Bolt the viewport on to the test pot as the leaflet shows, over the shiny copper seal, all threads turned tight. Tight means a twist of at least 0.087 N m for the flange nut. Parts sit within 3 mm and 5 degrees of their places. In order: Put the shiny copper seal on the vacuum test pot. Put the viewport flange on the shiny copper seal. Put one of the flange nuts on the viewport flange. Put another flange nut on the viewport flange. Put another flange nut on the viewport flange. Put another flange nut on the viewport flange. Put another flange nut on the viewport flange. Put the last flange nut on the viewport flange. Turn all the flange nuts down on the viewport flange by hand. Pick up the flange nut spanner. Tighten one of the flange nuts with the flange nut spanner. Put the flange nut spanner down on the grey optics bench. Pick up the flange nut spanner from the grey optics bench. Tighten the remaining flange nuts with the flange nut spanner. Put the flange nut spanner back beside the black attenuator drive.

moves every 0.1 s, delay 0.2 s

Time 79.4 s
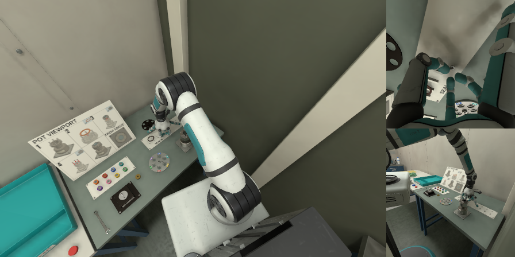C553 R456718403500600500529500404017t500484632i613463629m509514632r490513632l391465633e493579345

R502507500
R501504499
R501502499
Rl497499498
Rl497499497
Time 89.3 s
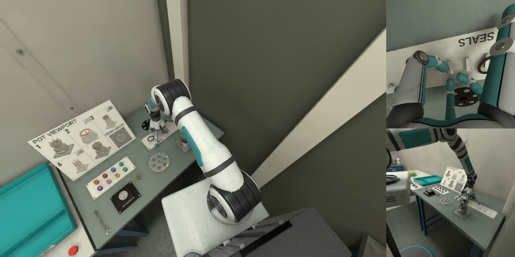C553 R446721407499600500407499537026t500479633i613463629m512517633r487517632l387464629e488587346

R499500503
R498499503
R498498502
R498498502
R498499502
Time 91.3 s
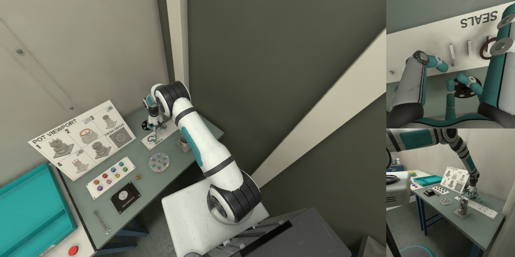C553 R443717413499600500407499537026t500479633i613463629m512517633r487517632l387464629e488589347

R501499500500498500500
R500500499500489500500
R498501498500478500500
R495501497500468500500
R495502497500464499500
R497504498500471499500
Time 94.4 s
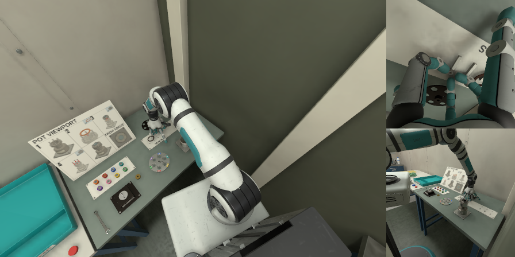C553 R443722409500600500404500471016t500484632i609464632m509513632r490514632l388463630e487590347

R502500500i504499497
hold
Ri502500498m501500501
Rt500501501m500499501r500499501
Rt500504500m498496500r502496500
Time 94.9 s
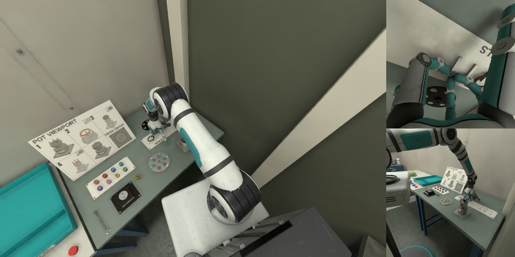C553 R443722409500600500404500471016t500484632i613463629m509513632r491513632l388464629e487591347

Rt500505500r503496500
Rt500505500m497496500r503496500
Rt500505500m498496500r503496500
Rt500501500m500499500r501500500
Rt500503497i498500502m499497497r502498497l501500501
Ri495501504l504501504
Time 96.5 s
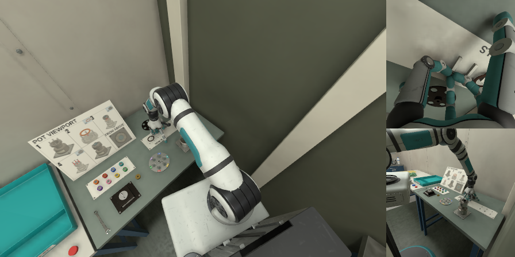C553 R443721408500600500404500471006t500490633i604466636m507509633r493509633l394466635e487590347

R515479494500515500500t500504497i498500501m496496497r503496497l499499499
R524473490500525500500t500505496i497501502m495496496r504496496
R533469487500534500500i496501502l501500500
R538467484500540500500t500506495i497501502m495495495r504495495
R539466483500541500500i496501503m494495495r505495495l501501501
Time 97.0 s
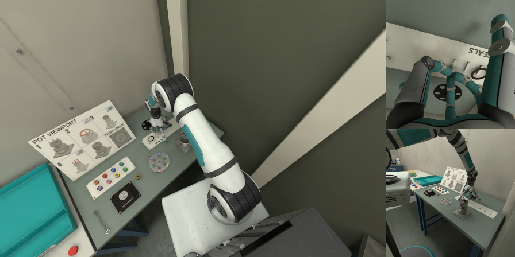C553 R450712405500600500400500499005t500490633i602467638m507509633r494509633l394465635e491580344

R539466483500541500500
R539466484500542500500t500507494i496501503m493494494r505494494l499500499
R539466484499542499500t500508494i496502502
R539466483499542499500t500508493m493493493r506493493l501500501
R539467483499541500500t500509493i497501502m492493493
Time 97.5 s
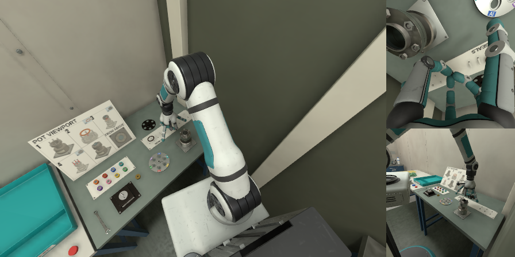C553 R473691395500600501435499576005t500490633i596469642m507509633r494509633l399468639e506555332

R539467483500541500500i496501502l499500499
R539467484500542500500
R538468484499541500500m492493492l502500501
R536473485499538499500i498501501l504501502
R528490488499530499500l505501503
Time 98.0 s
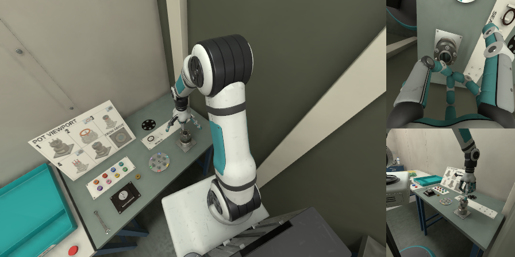C553 R491675387500600501501499600005t500491633i591470644m507509633r494509633l400468640e518543320

R519511492500520500500
R510531496500510500500r507493493l504502502
R503541499
R501535500
R501522499i499500500m491493492l504501502
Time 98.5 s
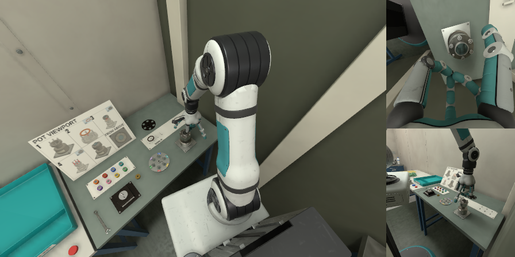C553 R502680383500600500540500592005t500491633i590471645m507509633r494509633l406470643e523540316

R502509498
R501502499
hold
hold
R499501500
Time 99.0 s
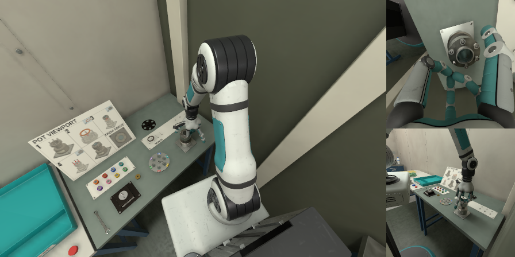C553 R502688383500600500540500592005t500491633i589471645m507509633r494509633l410471645e521545324

R496504500
R494508500
R494510500500501500500
R497509500
R500506500500502500500
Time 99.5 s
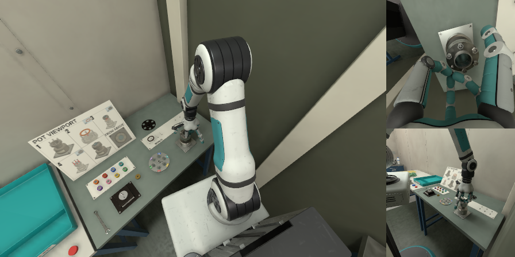C553 R500691383500600500540500592005t500491633i589471645m507509633r494509633l410471645e519546325

R501504500500507500500
R501502500500513500500
R501501499500517500500
R501501499500519500500m490494491
R501501499500516500500
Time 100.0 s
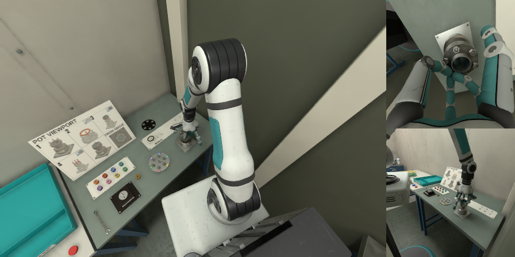C553 R499694383501600500553500585005t500490633i589471645m507509633r494509633l410471645e518548328

R501501499500510500500
R501501499500505500500
hold
hold
R501499499
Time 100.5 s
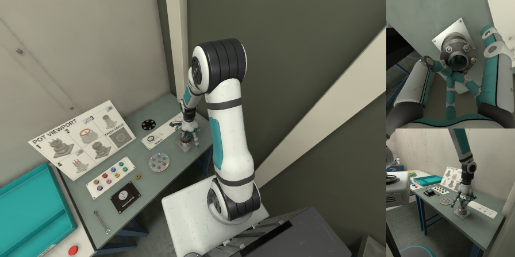C553 R499694383501600500569500572005t500491633i589471645m507509633r494509633l410471645e518548328

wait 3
Rt500507494m492494493r506494494
R501500500t500503498m496498497r503497498
Rt500499500m500501500r500501500
R501501499
Rt500499500m501501500r499501500
Rt500498500m501501500r499501500
Rt500496500i502499499m502502500r498502500l498500499
Rt500493500i507498497m503504500r497504500l493498496
Rt500492501i512496493m502503500r498503500l487496492
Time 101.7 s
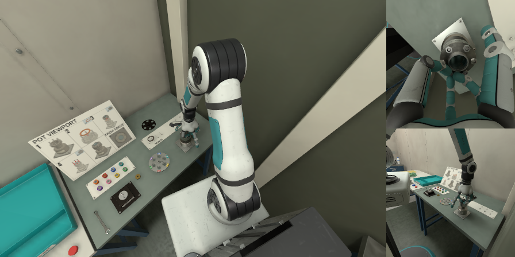C553 R499694383501600500569500572008t500489632i589471645m508511633r492510633l410471645e518548328

Ri513496492l485495491
Rt500495502i513496491l486495490
Ri510497493l490496492
Ri507498494l496498496
R500499499i506498495l496499496
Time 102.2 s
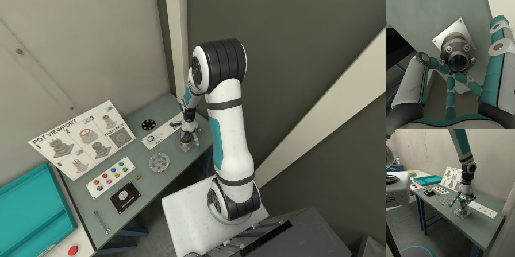C553 R499694383500600500569500572018t500483631i605466635m510514633r490513633l392465634e518548328

R500498499t500498503l497499497
R500495499
R500491500
R495487502t500501500
R489485504t500503499
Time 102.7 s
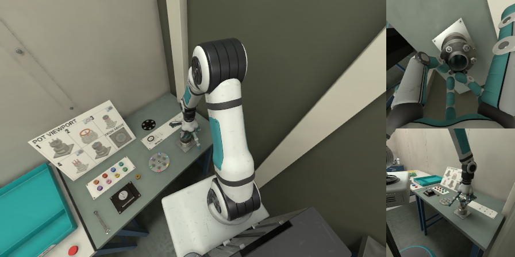C553 R499693383501600500569500572019t500481634i612464629m510514633r490513633l388463630e518547327

R485487504
R485490504t500502499
R491494502
hold
hold
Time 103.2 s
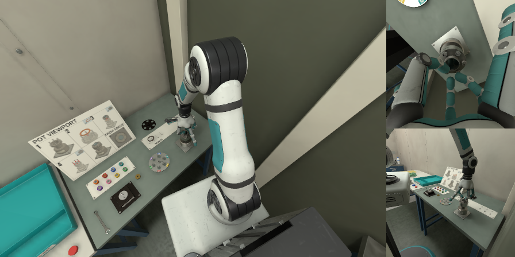C553 R493686385501600500569500572017t500483633i612464629m510514633r490513633l388463629e517546324

hold
Rt500494505i498501502m503504504r497505505l502501502
Rt500474514i490503508m515521514r485521514l510503508
Rt500452517i481506514m529541517r470541517l519506514
Rt500441508i477507514m537551508r463551508l523508514
Rt500453500i482506510m528538500r472539500l518506510
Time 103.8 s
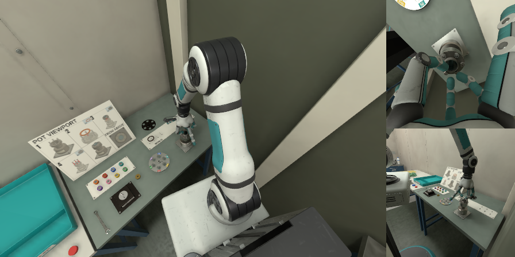C553 R492686385501600500569500572048t500467644i607465634m519526643r482525643l393465634e516546324

Rt500473496m516522495r484522495
Rt500490497
hold
Rt500502499i498500500m500500499r500500499l502501500
R501499500500495500500t500509500i495501500m497496500r503496500l505502500
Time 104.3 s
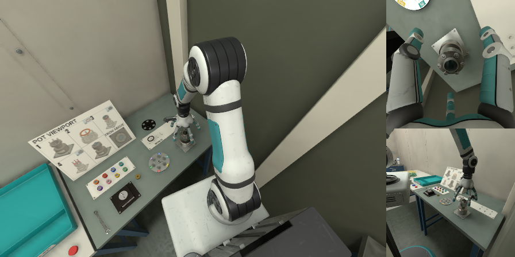C553 R492686385501600500569500572158t500411647i586472646m552571647r448572647l414472646e516546324

R501499500500488501500t500512500i493502500m495494500r505494500l507502500
R501500499500478501500t500511500i491503500m495492500r505492500l509503500
R502500499500469500500t500507500i490503500m494492500r506492500l509503500
R501500499500463500500t500505500i490503500m494492500r506492500l510503500
R501500500500462500500t500504500i490503500m494492500r506492500l510503500
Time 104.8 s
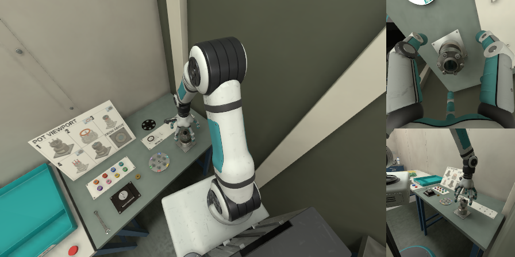C553 R492686385500600500549500587141t500424647i576475647m547564647r453564647l424475647e517546324

R501500500501461500500t500504500i490504500m494491500r506491500l510503500
R501500499501461501500t500505500i489504500m493491500r507491500l510503500
R501500499500461500500t500506500i489504500m493491500r507490500l510503500
R502500499500461500500t500507500i489504500m493491500r507491500l511504500
R501501499500461500500t500508500i489503500m493490500r507491500l511504500
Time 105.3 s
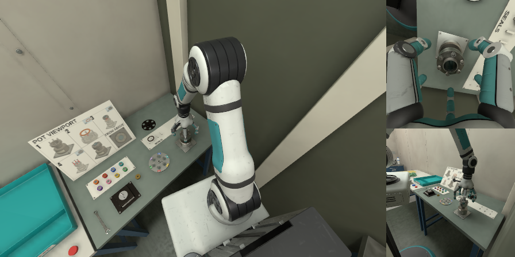C553 R492687385500600501478499598114t500431647i560480647m537551647r463551647l439480647e517546324

R501501500500462500500t500508500i489503500m493490500r507491500l511504500
R501500500500462500500t500509500i490503500m494491500r506491500l511503500
R502500499500461500500t500509500i495502500m497496500r503496500l505501500
R501500499500461500500t500509500i496502500m498497500r502496500l505501500
R501500499500461500500t500510500r501498500
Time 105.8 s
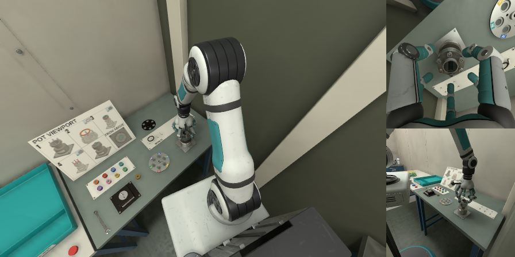C553 R492688386500600501422500563086t500443647i546485647m528539647r472539647l453485647e516546325

R501500499500461500500t500506500
R501500499500461500500t500502499i498501499m499498499r501498499l502501499
R501500500500461500500t500502500i499500500m500499500r501500500l500501500
R501500500500461500500t500502500
R501501499500461501500
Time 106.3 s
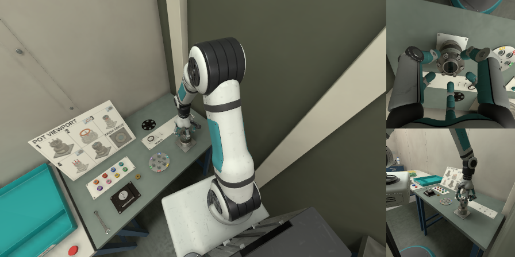C553 R492688385500600500401500486073t500454647i542487646m526535646r474535646l459486647e516546325

R501501499500461501500
R502500500500462500500r499500500
R502500500501462500500
R501500499501461500500
R501500499500461500500
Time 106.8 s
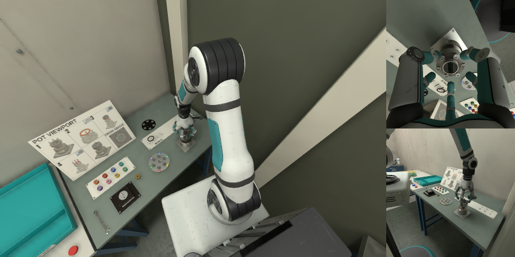C553 R492689386499600500431499428072t500456647i542487647m526535647r475536647l458487647e516547326

R501500500500462500500
R501500500500463500500
R501499499500470500500
R501499499500480500500
R501500499500489501500
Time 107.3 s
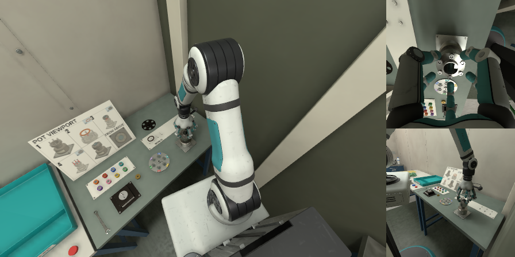C553 R492689386500600500496500400072t500456647i542487647m526535647r474536647l458487647e516547326

hold
hold
hold
R501502500
R501505500501500499500
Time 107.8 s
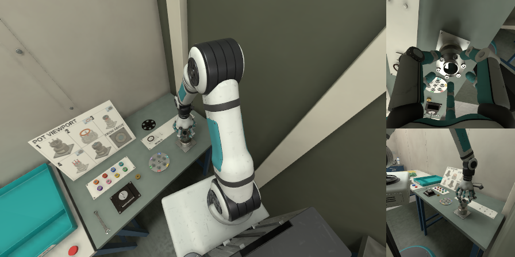C553 R492689385499600500516500401072t500456647i542487647m526535647r474536647l458487647e516547326

R501507499
R501507499
hold
hold
hold
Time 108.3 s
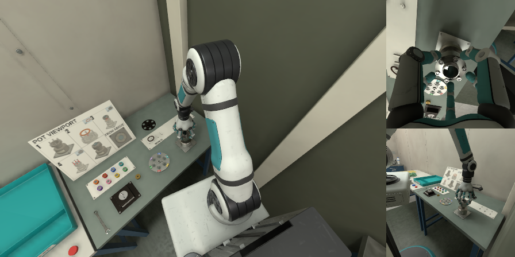C553 R492693385500600500516500401072t500456647i542487647m526535647r474536647l458487647e515549328

hold
R501501499t500502500i498501500m498499500r501499500l503500500
R501502499500504500500t500506500i495502500m496496500r503496500l506501500
R501501499500522500500
R501500499500541500500t500501500i495501500m497496500r503496500l502501500
R501500499500550500500t500503499i497501499m498497499r502497499l504501499
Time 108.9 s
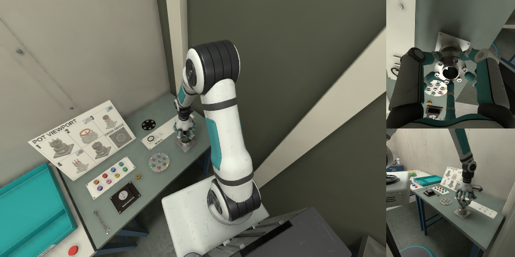C553 R492693385500600500509500400067t500459647i539487647m524534647r475534647l461487647e515549328

R501500499500552500500t500507498i492504497m494493497r504493498l509502497
R501500499500552500500l510502497
R501500499500552500500m493495498r503493498l510501497
R501500499500552500500i493506498r502492498l509499498
R501501499500552500500i495505499m493498499r501493498l509497498
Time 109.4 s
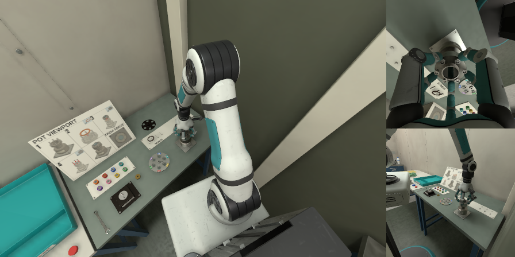C553 R492693385500600500425500433063t500460647i537487646m525530646r478533646l462490646e515549328

R502503499500552500500i496503499m496497499r502494498l509501498
R502503500501552500500
R501503500500553500500r503496499l505500499
R500503498499553501500i495509498m493494497r499499500l502497500
R500503498500553500500i492509497m497497499r498499501l503493500
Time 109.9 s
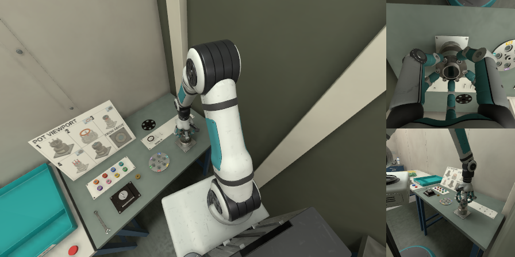C553 R492692386500600501403500523060t500462646i537482646m525530646r480531645l466491645e515549328

R502503498500553499500t500507498i496504499r497499501l508492499
R502503499500553500500t500502500m494499500r500492499l509500498
R502503500500553501500
R500503501500553501500t500501499i498508499r502496499l502501500
R500503501500553500500i496512498m495494497r498499500l502495500
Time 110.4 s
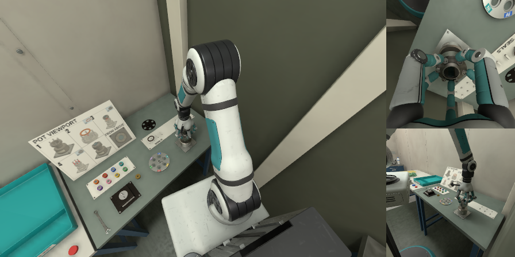C553 R492692386500600500465500594062t500463646i534482645m530529647r479532646l466490645e515549328

R501503499499554500500t500507498i496504499m499498500r497501501l506491500
R501503497499554500500t500503499i496502499m496500499r499494499l510496498
R502503498500553500500i496503499r503490497l506504498
R502503500501553500500t500500501i497506499m486502499r505493498l502503500
R503503500500553500500t500504499i497509499m488497497r502495499l501499500
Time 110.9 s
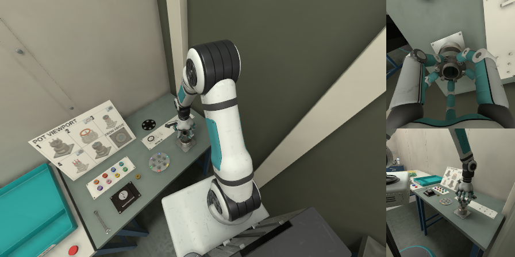C553 R492692386500600500566500575062t500462646i535483646m529528646r480532645l465491645e515549328

R502503499500553500500t500506498m496497499r500497500l502494501
R501503498500553500500t500505499i495503500m498497500r499494500l510493499
R500503497500553500500i496502499m494500500r499492499l513496498
R501503497500553500500t500501501i497507499r501489498l507502499
R503504499500554500500t500503499m490495497r502495499l501501500
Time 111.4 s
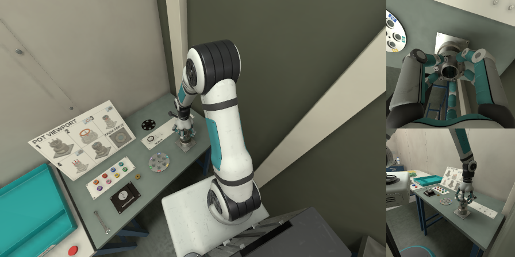C553 R492692386500600500600500497060t500464645i534484646m528528646r480533646l464492646e515549328

R503504499500554500500i494511498m496495498l501498500
R501504499500549500500t500505498i496504499m495496498l504494500
R500503499500531500500i496502499m495499499r497492499l512494498
R500503499499512500500i497504499m491501499l511498497
Ri498507499l506501499
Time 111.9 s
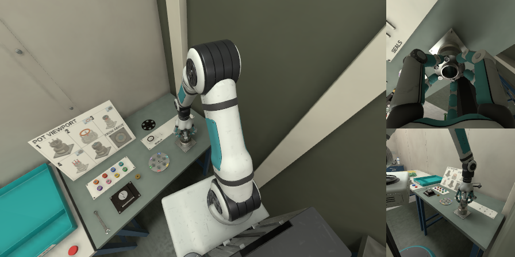C553 R492692386500600501559500419058t500466645i532486645m526526645r483537646l461493646e515549328

Ri497505499m491497498l507498499
hold
R501503498500501500500
R501502499r502496499
R501499499t500498501i500504500m494498499r500499500l503497500
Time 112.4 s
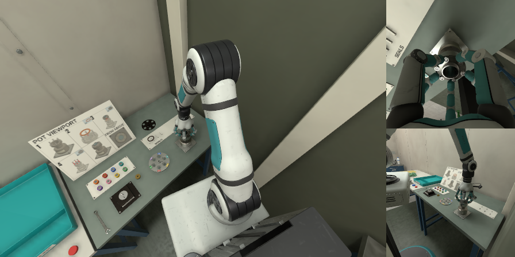C553 R492692386500600500555500417058t500466645i533485645m526530646r479530646l464493646e515549328

R501495499500498500500t500493502i505502501m498502500r497503501l497496501
R501492499500487500500t500491501i508501501m500505500r496506501l494495501
R501492499500473500500t500492501i508501501m500504500r496506501
R501496499500460500500t500496500m501503500r498503500
R501499500500452500500i502500500l498499500
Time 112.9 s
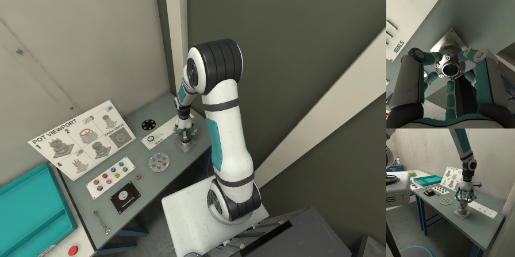C553 R492690385500600500566500425067t500459646i539486646m525534646r476533646l461488647e516548327

R501499500500450500500
R501499499500449501500
R501499499500449501500
R502499500500449500500
R501499500500449500500
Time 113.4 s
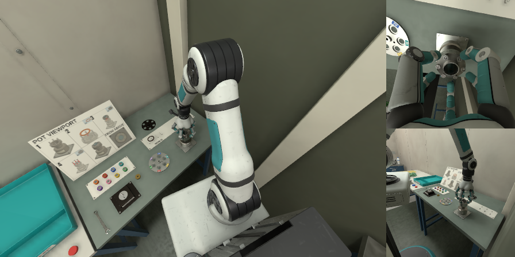C553 R492690385500600500600500507072t500456647i542486646m526536646r474535646l458487647e516547326

R501500499500449500500
R501500499500449500500
R501499499500449500500
R501499500500449500500
R501499500500448500500
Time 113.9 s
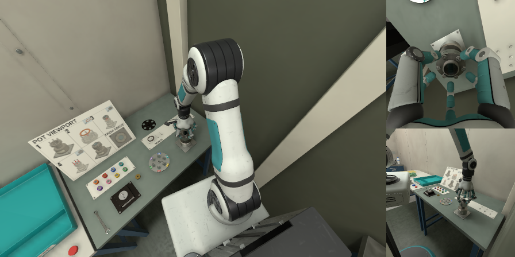C553 R492690385500600500551500586072t500456647i542486646m526536646r474535646l458487647e516547326

R501499500500448500500
R501499499500449500500
R501499499500449500500
R501500499499449500500
R502500500499449500500
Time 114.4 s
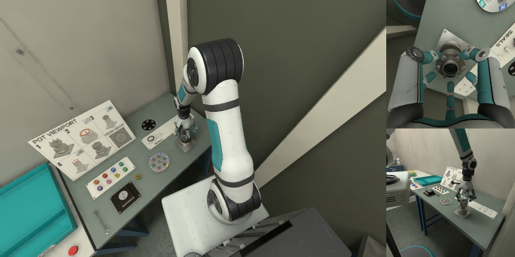C553 R492690385500600500448500585072t500456647i542486646m526536646r474535646l458486647e516547326

R502499500500449501500
R501499499500449501500
R501499499500449500500
R501499499500448500500
R501499499500448500500
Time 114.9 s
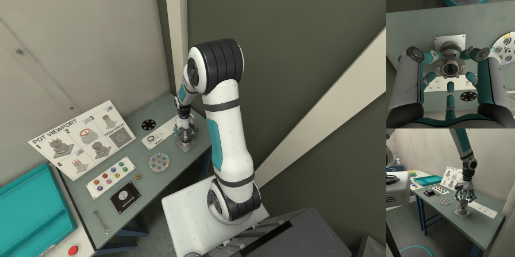C553 R492690385500600500400500505072t500456647i542486646m526536646r474535646l458486647e516547326

R501499499501449500500
R501499500500449500500
R501499500500449500500
R501500500500449501500
R501500499500449501500
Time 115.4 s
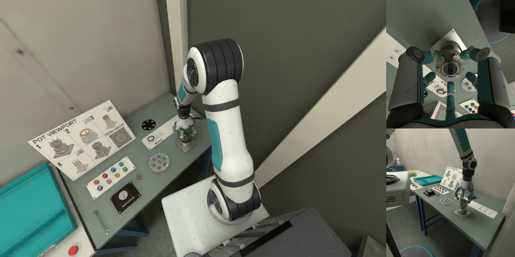C553 R492690385501600500432500426072t500456647i542486646m526536646r474535646l458486647e516547326

R501500499500453500500
R501502499500458500500
R501505499500473500500
R502507499
R501506499
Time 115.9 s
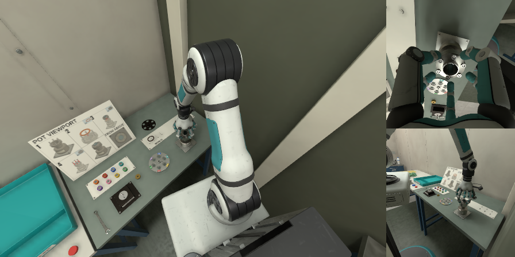C553 R492691385500600500512500401072t500456647i542486646m526536646r474535646l458487647e516548327

R501502499500500501500
R501499500
hold
Rt500501500m500499500l501500500
R501500500t500504500i496502500m497497500r502497500l505501500
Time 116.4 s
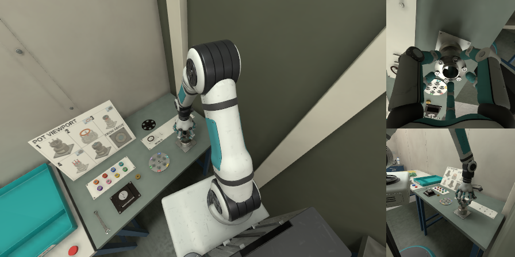C553 R492693385500600500516500401072t500456647i542486646m526536646r474535646l458486647e515549328

R501501500501501499500t500505500m497496500r503496500l505502500
R501501500501517499500t500505500i496502500m497496500l505502500
R501500499500538500500t500499500i496501500m501500500r500501500l501500500
R502500499500550500500t500503499i496501499m497497499r502496499l505500498
R502500499500552500500t500506498i492503498m493494498r504492498l509502497
R501500499500551500500i494504498
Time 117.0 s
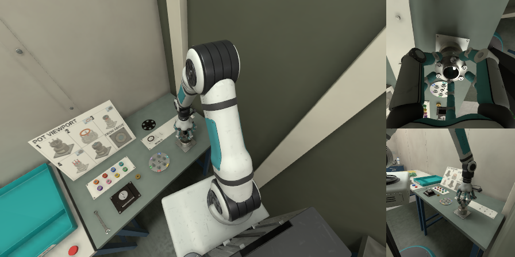C553 R492693386501600500478500402067t500459647i538487647m525533647r476535647l461488647e515549328

R501500499500552500500m493494498l509501498
R501501499500552500500i494506498r502493498l507499499
R501502499500552500500m495498499r500495499l507496499
R502503500501553500500i498503500m496500500r497493499l510496498
R502503500501553500500i497501499m495500499r500492498l508502497
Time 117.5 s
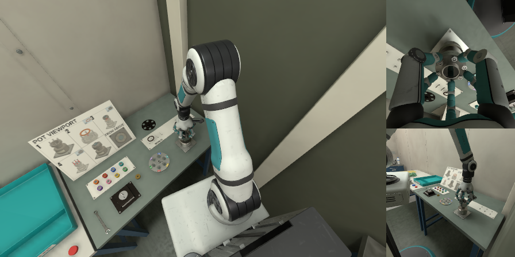C553 R492692386500600500411500454059t500462646i535488645m522529645r481532646l461491646e515549328

R501503500500553500500l505502499
R500503499500553500500i497509499m494494498r501499501l502501500
R500503499500553500500m499497500r499499501l503496500
R502503499500553500500t500506498i496504499m500500501r496498501l507492499
R502503498500553500500t500502500m496500500r501494499l509497498
